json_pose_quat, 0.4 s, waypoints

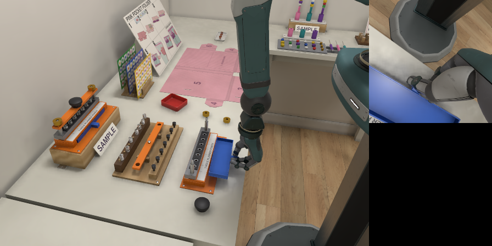R 372 -12 842, 59 -17 -79, -75 23 -61, 0, tips 47 48 119, 20 46 120, 5 44 114. Base. Camera 469 657 1486, 6 -79 -60, -100 -8 0
{"arm": {"position": [0.372, -0.012, 0.842], "rotation": [0.196, -0.564, 0.759, -0.259], "gripper": 0.000, "thumb": [0.047, 0.048, 0.119], "index": [0.020, 0.046, 0.120], "middle": [0.005, 0.044, 0.114]}, "base": [0.000, 0.000, 0.000]}

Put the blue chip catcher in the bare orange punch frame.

{"arm": {"position": [0.373, -0.016, 0.819], "rotation": [0.186, -0.552, 0.770, -0.259], "thumb": [0.042, 0.049, 0.120], "index": [0.020, 0.044, 0.120]}}
